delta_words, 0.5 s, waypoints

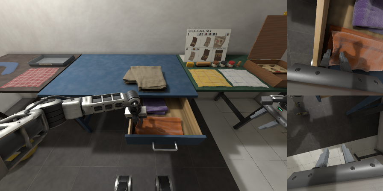R 512 383 217, 0 100 9, 0 -9 100, 40. L -31 527 298, 10 100 0, 100 -10 0, 28. Base. Head 0 45. Camera 1245, 0 71 71, 100 0 0

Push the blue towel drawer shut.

L left 4 up 119 tipright 1 open 3 B500500500 E500500
